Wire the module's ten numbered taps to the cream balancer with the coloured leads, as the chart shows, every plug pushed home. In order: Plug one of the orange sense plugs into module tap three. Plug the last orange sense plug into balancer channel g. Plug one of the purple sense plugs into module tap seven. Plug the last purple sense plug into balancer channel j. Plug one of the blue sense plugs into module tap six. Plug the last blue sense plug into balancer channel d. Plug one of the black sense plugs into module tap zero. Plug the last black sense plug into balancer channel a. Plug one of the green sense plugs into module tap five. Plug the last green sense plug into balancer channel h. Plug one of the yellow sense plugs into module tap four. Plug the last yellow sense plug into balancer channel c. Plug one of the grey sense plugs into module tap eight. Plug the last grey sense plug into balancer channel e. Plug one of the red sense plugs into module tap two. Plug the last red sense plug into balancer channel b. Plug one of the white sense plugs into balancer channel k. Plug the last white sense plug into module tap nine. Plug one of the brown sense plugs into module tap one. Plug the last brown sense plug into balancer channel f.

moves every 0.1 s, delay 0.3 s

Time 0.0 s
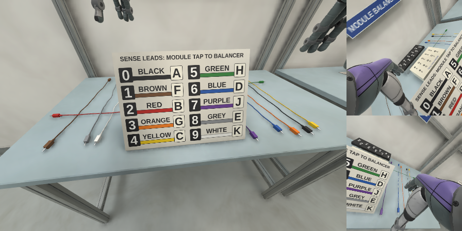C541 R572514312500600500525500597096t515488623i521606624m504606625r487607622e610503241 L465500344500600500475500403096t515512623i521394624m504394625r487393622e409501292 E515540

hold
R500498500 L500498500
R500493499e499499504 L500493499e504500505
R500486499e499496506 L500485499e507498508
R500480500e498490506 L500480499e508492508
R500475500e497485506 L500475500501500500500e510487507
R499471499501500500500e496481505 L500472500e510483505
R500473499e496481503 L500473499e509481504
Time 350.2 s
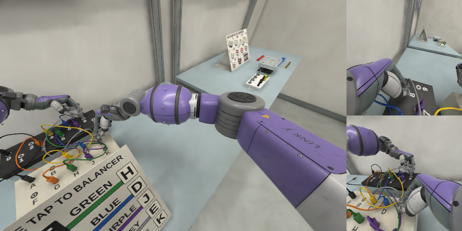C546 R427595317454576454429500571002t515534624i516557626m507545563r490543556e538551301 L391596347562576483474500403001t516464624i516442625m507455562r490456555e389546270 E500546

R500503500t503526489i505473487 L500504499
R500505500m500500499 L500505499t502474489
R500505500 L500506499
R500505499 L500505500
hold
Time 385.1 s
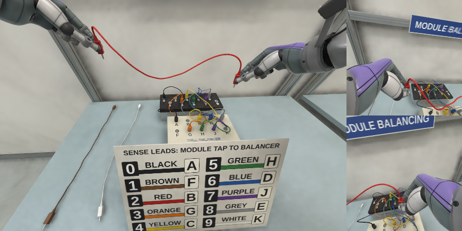C546 R548543331440577522534500594001t516536624i516559625m507545563r489543556e621530246 L452522331562577517526500403002t516466624i516443625m506455562r490457556e377521250 E500546

hold
hold
hold
hold
hold
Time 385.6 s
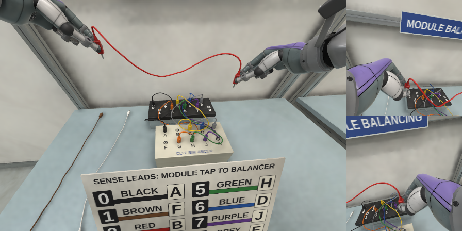C546 R548543331439576522534500594001t517536624i516559625m507545562r489543556e623530249 L452521331562577517526500403002t516466624i516443625m506455562r490457556e379521254 E500546

hold
Rt500513495
hold
hold
hold
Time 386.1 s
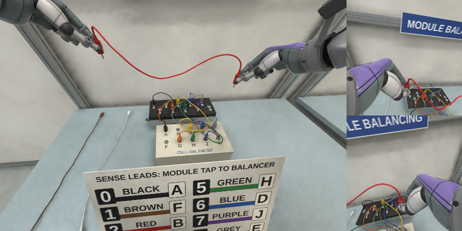C546 R548543331439577522534500594001t516536624i516559625m507545562r489543556e623530249 L452521331562577517526500403002t516466624i516443625m506455562r490457556e379521254 E500546

hold
hold
hold
hold
hold
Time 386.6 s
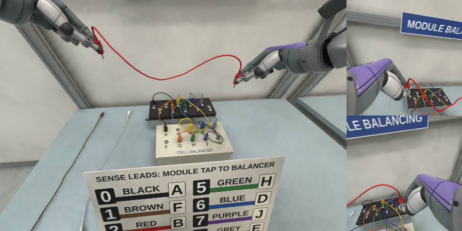C546 R548543331440577522534500594001t516536624i516559625m507545562r489543556e623530249 L452521331562577517526500403002t516466624i516443625m506455562r490457556e379521254 E500546

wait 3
R495503500500497500500 L504506505500502500500
R489507500500493500500 L509513512500505500500
R481512501500487500500 L517523521500509500500
R475515501500483500500 L522530528500513500500
R471518501500481500500 L525534531500514500500
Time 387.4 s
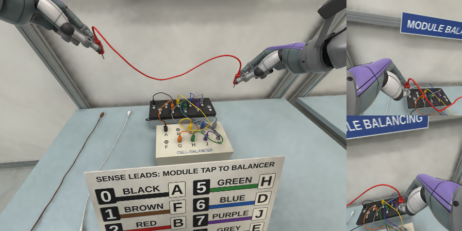C546 R547544331439577520532500595001t516536624i516559625m507545562r489543556e622531250 L453523332562577516524500403002t516466624i516443625m506455562r490457556e379522256 E500546

R470518501500480500500 L526535532500514499500
R469518500500480500500 L526535532500515499500
R470518501500481500500 L525535531501514500500
R469518501500480501500 L526536532501514500500e525513532
R470518501500480501500 L526535532500514500500
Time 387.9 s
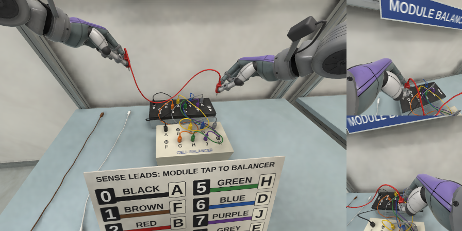C546 R534551330436577502504500600001t516536624i516559625m507545562r489543556e620534256 L464537345564577502504499400002t516466624i516443625m506455562r490457556e385526267 E500546

R470517500500480500500 L526534532500514500500
R470518500500481500500 L526535531500514500500
R470518500500481500500 L526534531501513499500
R471520500500482500500e478512525 L525535530501513499500
R477525501500486500500e482512518 L519537523501510500500
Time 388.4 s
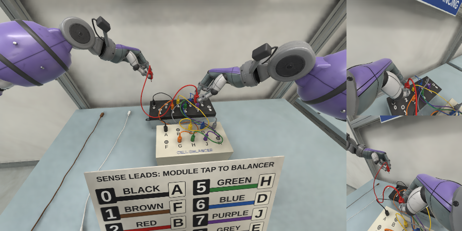C546 R519561330439577479468500595001t516536624i516559625m507545562r489543556e613540269 L477556361562577485477499403002t516466624i516443625m506455562r490457556e399534284 E500546

R485531501501491500500 L513540514501507500500
R494537499501496500500 L505540506
R498540499 L502541502
R500532500 L500532501
R500522500t501512496i502486495 L500521500
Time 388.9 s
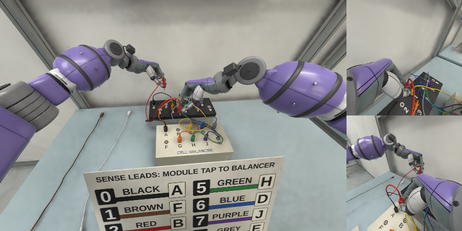C546 R506573329447577464444500583001t516536624i516559625m507545562r489543556e603547279 L488574373558576473458500409002t516466624i516443625m506455562r490457556e419544296 E500546

R500512500 L499511500
Lt502487496i502515494
hold
hold
hold
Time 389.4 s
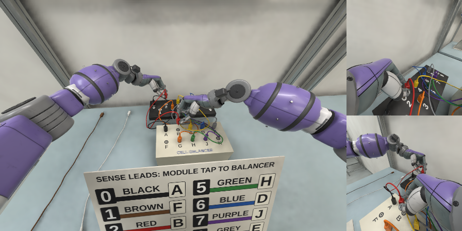C546 R506587329447577464443500582001t516536624i516559625m507545562r489543556e602554278 L488589374558576473458500409002t516466624i516443625m506455562r490457556e423552296 E500546

hold
L500507500e500499501
L500513500
L500515500
L500511499
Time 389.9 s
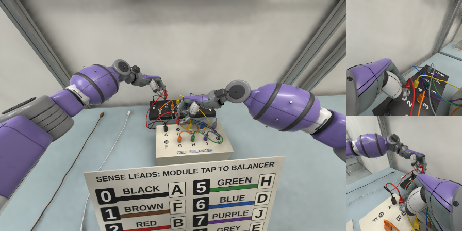C546 R506587329447577464443500582001t516536624i516559625m507545562r489543556e602554278 L488590373558576473458500409002t516466624i516443625m506455562r490457556e423551296 E500546

L500507494
L500503488
L499501485
L500500486
L500500490t501486496
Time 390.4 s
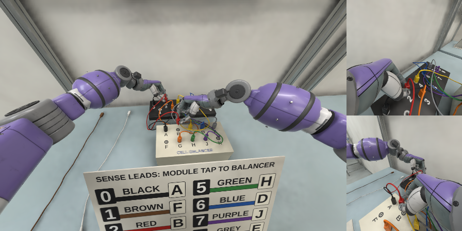C546 R506587329447577464443500582001t516536624i516559625m507545562r489543556e602554278 L488594372558577473458500409002t516466624i516443625m506455562r490457556e422553295 E500546

L501498494
L501491497
L500482500
L499477503
L499478507
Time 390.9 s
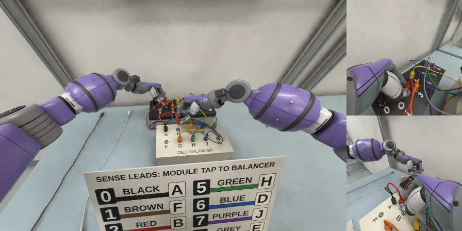C546 R506587329447577464443500582001t516536624i516559625m507545562r489543556e602554278 L488594367558577473458500409002t515466624i516443625m506455562r490457556e416554292 E500546

L501485511
L502494513
L500503513
L500510510
L500514505
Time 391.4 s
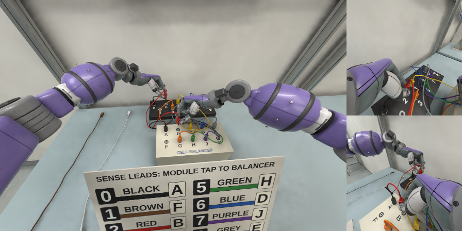C546 R506587329447577464443500582001t516536624i516559625m507545562r489543556e602554278 L488585370558577473458500409002t515466624i516443625m506455562r490457556e417550294 E500546

L500512502
L500507500
hold
L499501500
hold
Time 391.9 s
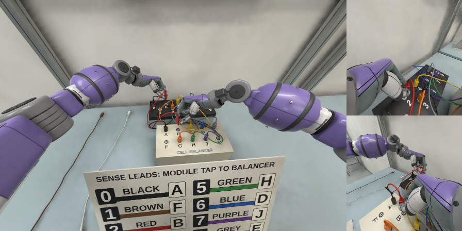C546 R506587329447577464443500582001t516536624i516559625m507545562r489543556e602554278 L488590373558576473458500409002t515466624i516443625m506455562r490457556e422552296 E500546

hold
R500507499 L500504500
R500514499 L500509500
R500516499 L500511500
R500511500 L500509501
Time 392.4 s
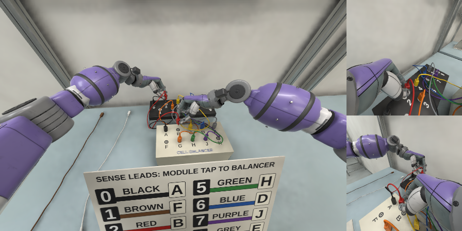C546 R506588329447577464443500582001t516536624i516559625m507545562r489543556e602554278 L488591373558577473458500409002t515466624i516443625m506455562r490457556e422552296 E500546

R500508500 L500508501
R500506500 L501507500
R500505500 L501506500
R500505500 L500505500
hold
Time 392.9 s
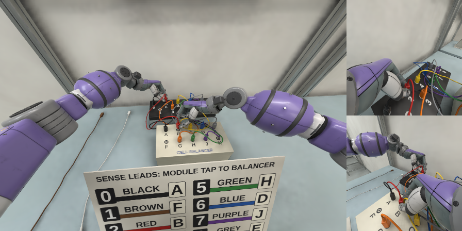C546 R506593329447577464443500582001t516536624i516559625m507545562r489543556e601556277 L488595373558577473458500409002t515466624i516443625m506455562r490457556e424554295 E500546

L500502500
hold
L500502500
Rt501516495i503483494
Rt502524490i505475489m500500501
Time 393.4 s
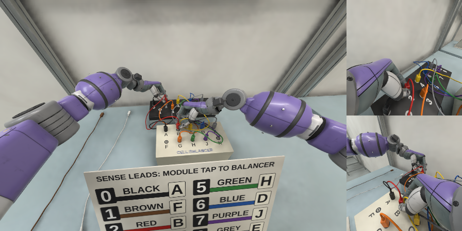C546 R506594329447577464443499582001t516536624i516559625m507545562r489543556e601557277 L488596374559576473458500409002t516466624i516444625m506455562r490457556e424555296 E500546

Rt502526489i505474488
R500504499t502527488i505474487
R500506499
R501506499
R501505499
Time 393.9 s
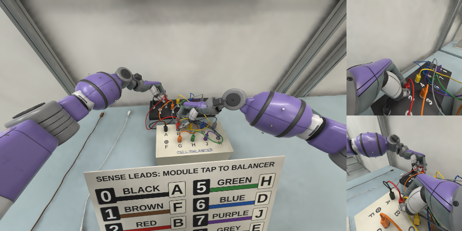C546 R506594329447577464443499582000t516537624i516558625m507545563r489543556e601557277 L488596374559576473458500409002t516466624i516444625m506455562r490457556e424555296 E500546

hold
R500503499
hold
hold
L500504500t502478492i504521491m500500501
L500505499t502472488i505526487
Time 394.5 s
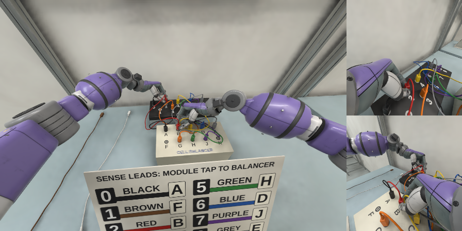C546 R506595329447577464443499582000t516537624i517558625m507545563r489543556e601558277 L488596374559576473458500409002t516466624i516444625m506455562r490457556e424555296 E500546

R500504499 L500507498i505527487
R501506498 L499507498
R500506498 L501506499t503473488
R498506499 L502505500
R498505501 L502505501
R500506502 L500505502
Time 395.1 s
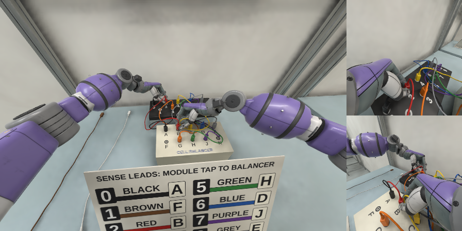C546 R506596329447577464443499582000t516537624i517558625m507545563r489543556e601558277 L488598373559576473458501409001t515465624i517443625m506455563r490457556e424556295 E500546

R501506501 L499506501
R502506500 L498507500e499498500
R502508499 L498509499e498500500
R501511498 L499511499
R500513498 L500514499
